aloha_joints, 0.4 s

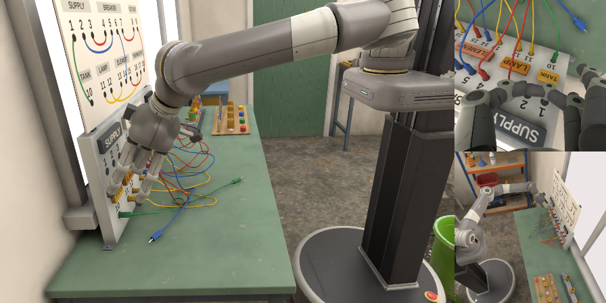R joints -62 80 -72 62 -119 -59 119, 800 288 176, 51 -32 -80, 6 94 -34, 0, tips 0 -14 159, 30 89 179, 0 3 156, -30 89 179. Torso joints 819. Camera 623 925 479, -5 -91 -41, -100 7 -4
[-1.078, 1.392, -1.248, 1.085, -2.077, -1.035, 2.076, 0.00, 0.000, -0.014, 0.159, 0.030, 0.089, 0.179, 0.000, 0.003, 0.156, -0.030, 0.089, 0.179, 0.819]

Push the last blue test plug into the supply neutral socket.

[-1.136, 1.377, -1.232, 1.145, -2.035, -1.018, 2.153, 0.00, 0.000, -0.015, 0.157, 0.030, 0.093, 0.177, 0.000, 0.007, 0.159, -0.030, 0.093, 0.177, 0.819]
